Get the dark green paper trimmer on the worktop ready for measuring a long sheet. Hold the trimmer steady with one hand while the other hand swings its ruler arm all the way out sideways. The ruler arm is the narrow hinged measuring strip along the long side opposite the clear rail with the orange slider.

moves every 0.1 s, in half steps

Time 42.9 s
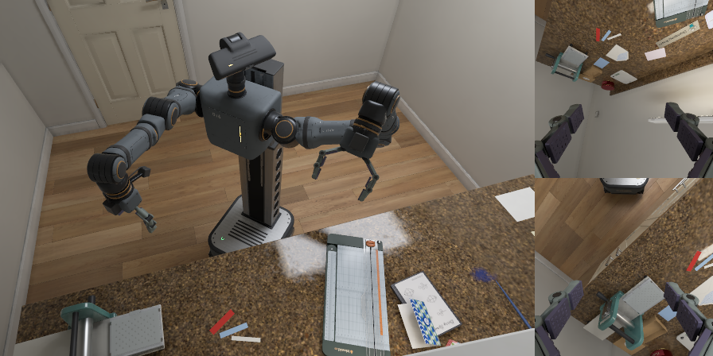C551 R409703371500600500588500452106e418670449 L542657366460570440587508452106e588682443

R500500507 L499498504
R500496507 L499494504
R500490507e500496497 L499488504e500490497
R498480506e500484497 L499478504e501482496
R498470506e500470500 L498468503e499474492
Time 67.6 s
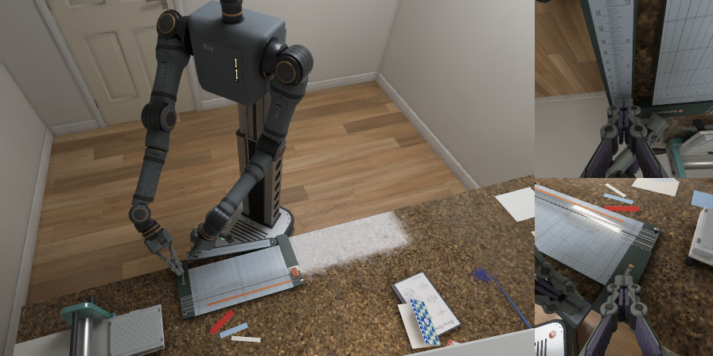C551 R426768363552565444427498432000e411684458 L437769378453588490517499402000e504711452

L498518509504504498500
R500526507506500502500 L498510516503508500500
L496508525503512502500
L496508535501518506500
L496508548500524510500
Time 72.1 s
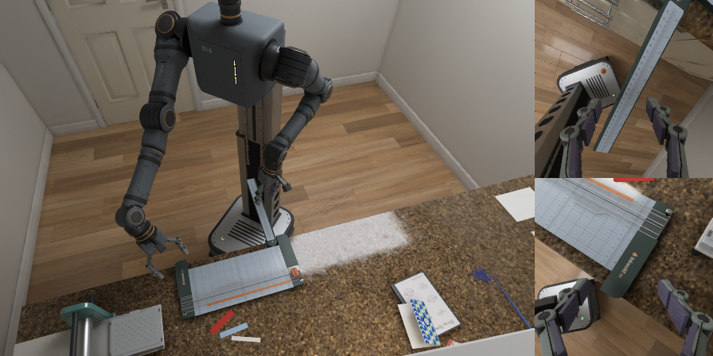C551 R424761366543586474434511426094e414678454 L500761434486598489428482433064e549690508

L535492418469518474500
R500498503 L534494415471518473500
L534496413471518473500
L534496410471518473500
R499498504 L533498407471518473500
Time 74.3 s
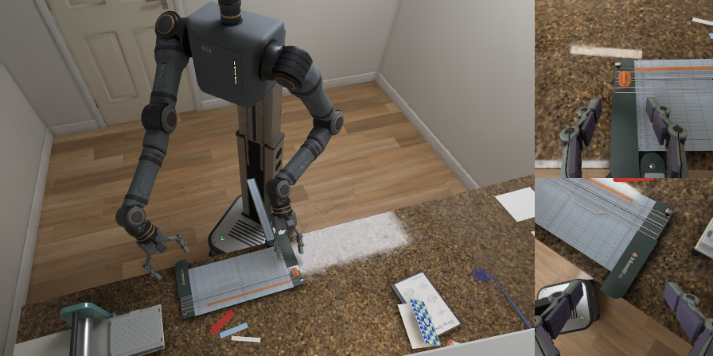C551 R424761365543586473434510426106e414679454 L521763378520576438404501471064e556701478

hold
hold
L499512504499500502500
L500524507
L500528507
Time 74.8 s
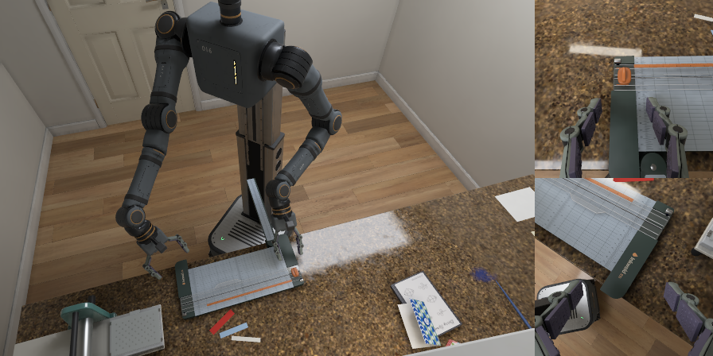C551 R424761365543586473434510426106e414679454 L521766378519576438404500470064e555702479

L498522506502502501500
L498516503
L498512503
L500506503
hold
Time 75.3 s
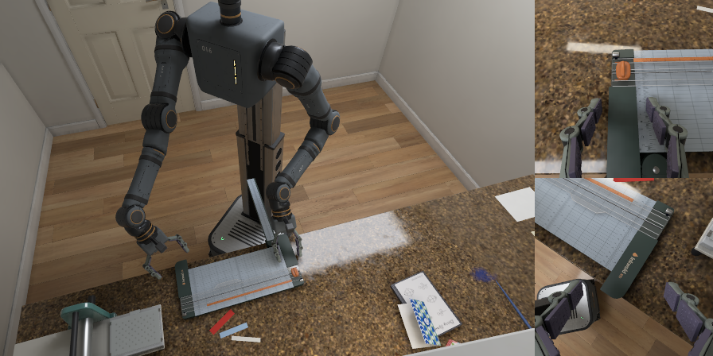C551 R424761366543586473434510426106e414679454 L521769379518577438404500471064e554703479

hold
L500502503500500500460
L500502503500500500460
L500502503500500500460
hold
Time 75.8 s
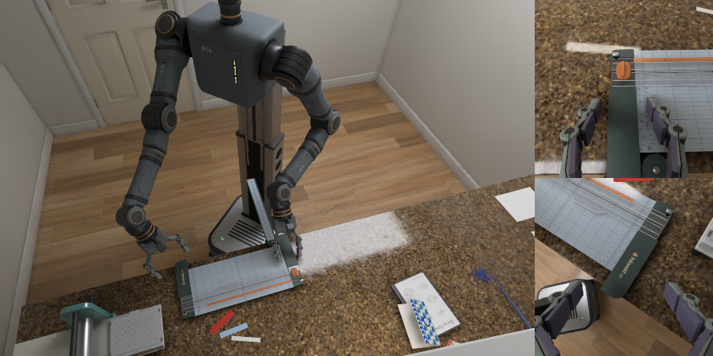C551 R424761366543586473434510426106e414679454 L521769379517576438404499471064e554702479

hold
hold
L503502502501498496460
L505504504501498496460
L502506501502500497460
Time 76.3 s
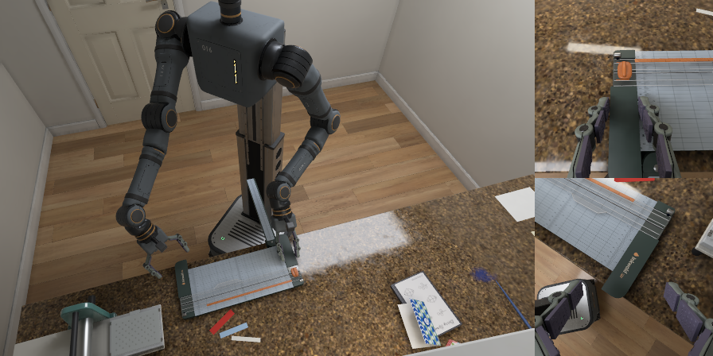C551 R424761366543586473434510426106e414679454 L521769379518576437404499471041e554702479

L500506500501500498490
L500506500501500498490
L500506500501500498490
hold
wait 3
L504504501
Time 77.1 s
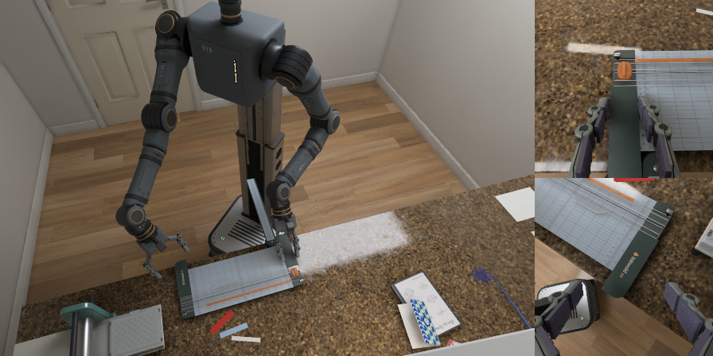C551 R424761366543586473434510426106e414679454 L521769379518576437404499471041e554702479

L512504504
L527502508501498498500
L543502513501496498500
L558502519
L567502521
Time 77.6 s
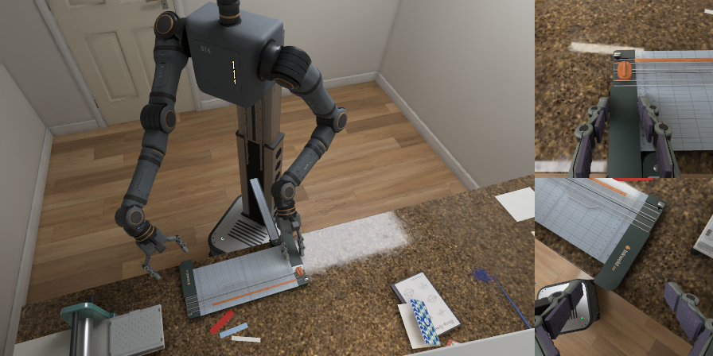C551 R423762365543586473434510426106e414679454 L527769380519576438405499470041e561698478

L570502523
L571500522
L570500523
L575500524
L575500524
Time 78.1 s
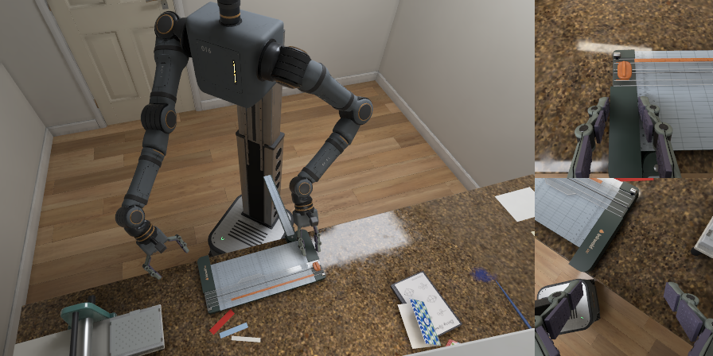C551 R423762365543586473434510426106e414679454 L541769385518576438404498470042e579683472

L576500525
L576502525
L576502525
L573502523502492497500
L570502521501484496500
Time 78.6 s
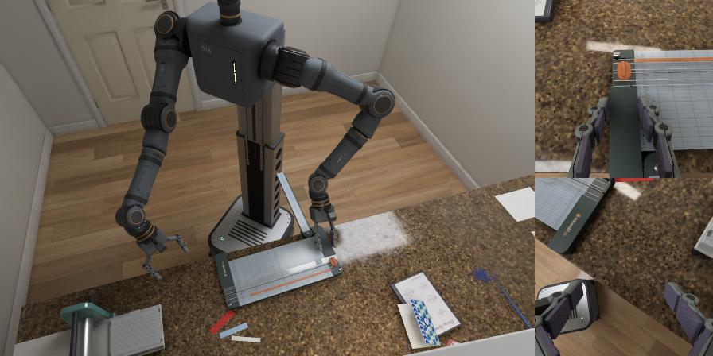C551 R423761366543586473434510426106e414679454 L556769389518576438405498470042e588665460

L561502519502474497500
L554504518501466496500
L546504515504460495500
L543504513502456497500
L546502512502454497500
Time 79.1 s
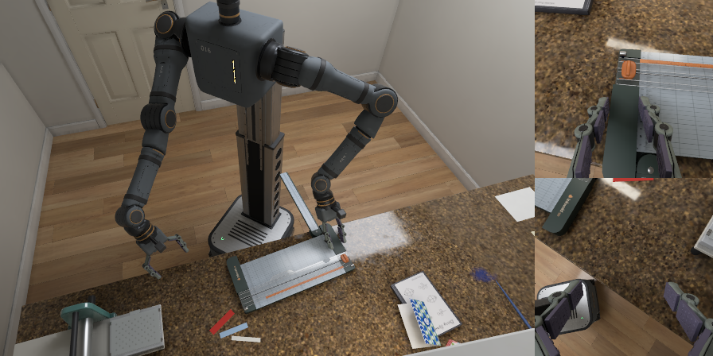C551 R423761366543586473434510426106e414679454 L565769392531577443413498450043e589664459

L542502512502454497500
L540502510501456496500
L538502509502454494500
L536500510501454496500
L536502510501452496500
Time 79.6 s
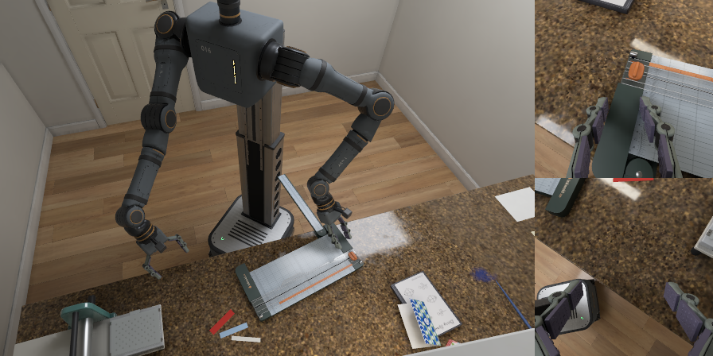C551 R423761366543586473434510426106e414679454 L570769393546577455431498428045e587668459

L534502508502452497500
L531502509502452497500
L534504508502452497500
L534506508501452498500
L534508508502452497500
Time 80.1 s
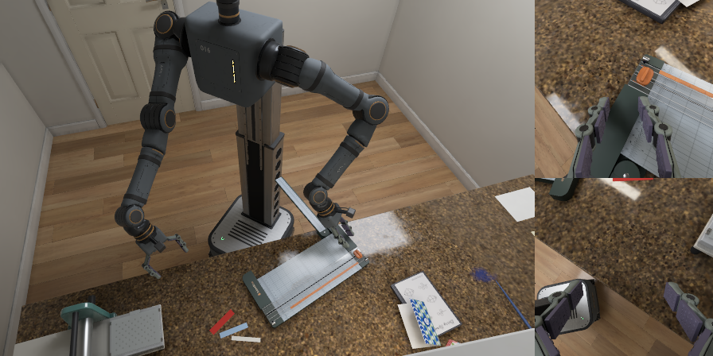C551 R423761366543586473434510426106e414679454 L574767395558577473458500409033e584674458

L528510506500458500467
L526510505501460498500
L522510504501468498500
L518510503
hold
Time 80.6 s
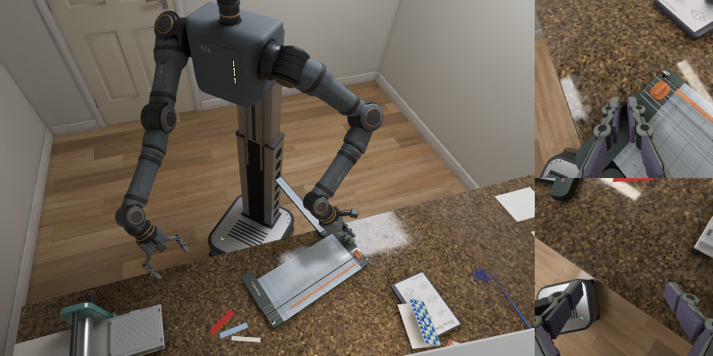C551 R423761366543586473434510426106e414679454 L577768395564576489483499401002e581679456

L510508503500498500500
hold
hold
L503500500
hold
hold
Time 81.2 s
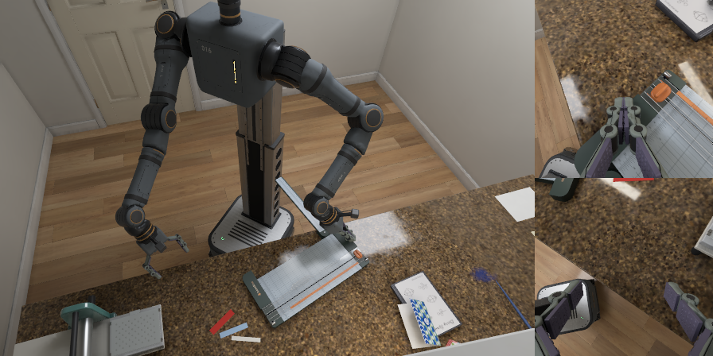C551 R424761366543586473434510426106e414679454 L578768395564576490484500401000e581679456

hold
L500500503
hold
L500494503500506500500
L500490503500512500500
L499486502498520499500
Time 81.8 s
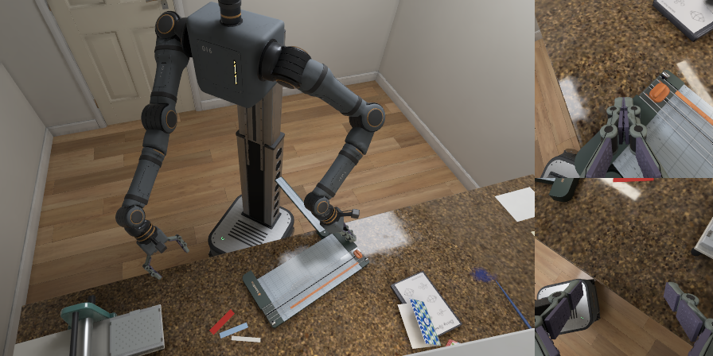C551 R424761365543586473434510426106e414679454 L578767395563576487481500402000e582677456

L496486505498526499540
L493488502498534499540
L493492502498536499540
L492494501498538499540
L489496502498538499540
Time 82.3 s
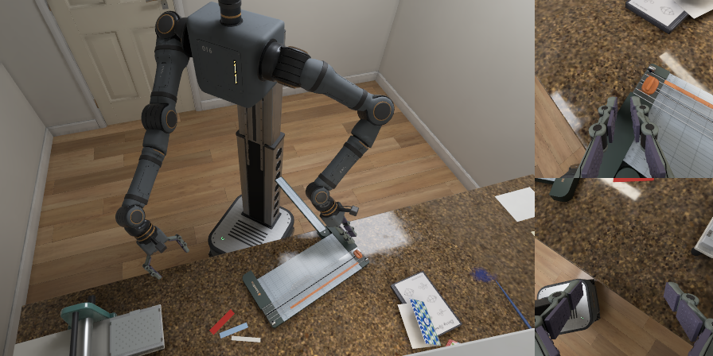C551 R424761366543586473434510426106e414679454 L577765395559575470456499410025e587669455

L489498502500538497539
L489500502500538497500
L492502501500538497500
L492502501498538499500
L493504502498536499500
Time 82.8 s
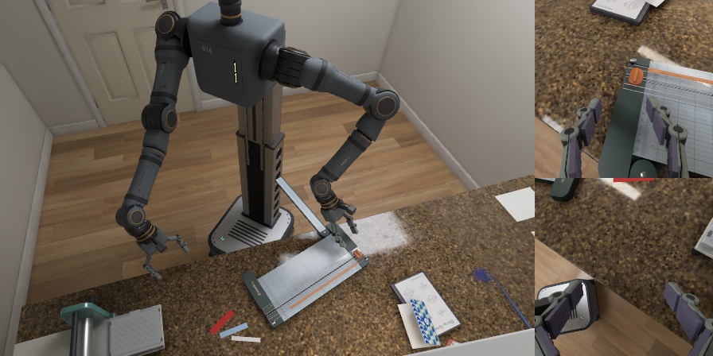C551 R424761366543586473434510426106e414679454 L574766394548574453430500428064e589663455

L495504504498532499500
L498502503498526499500
L498500503498520499500
hold
L499498502500504500500
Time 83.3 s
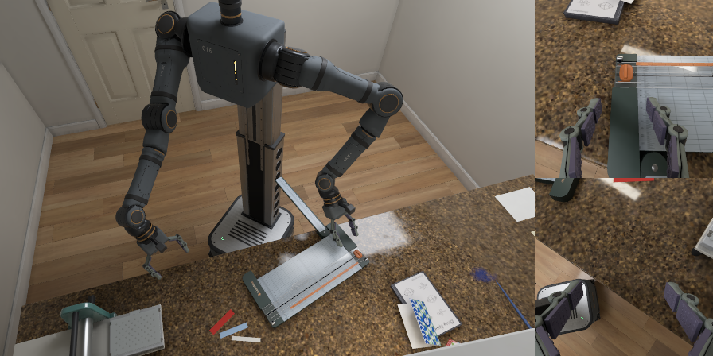C551 R424761366543586473434510426106e414679454 L574767395538573444418500443064e590659455

hold
hold
L500498503
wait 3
L500496503
hold
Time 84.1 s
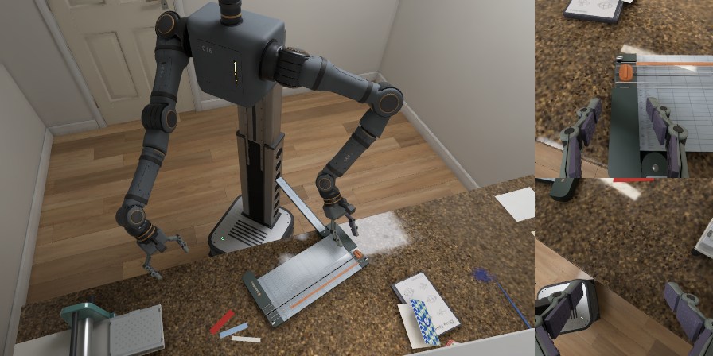C551 R424761366543586473434510426106e414679454 L574767394538573444418500443064e590659454

hold
hold
L499506502502502501494
L499512502503504502460
L499512502503506502460
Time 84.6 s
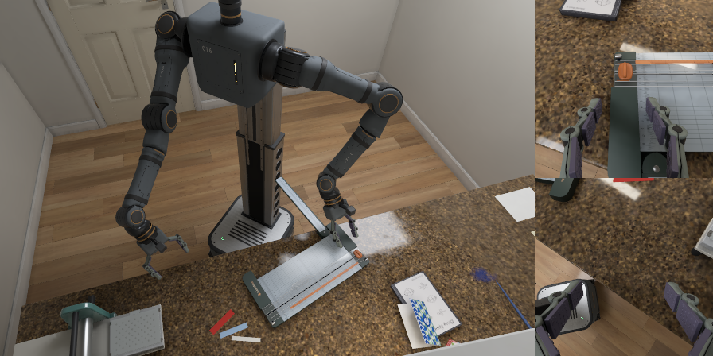C551 R424761366543586473434510426106e414679454 L574769394537575444417500445060e590660455

L499506502503504502460
L499502502502502501460
L503504502503500500460
L502504501501500498460
L502504501503500500490
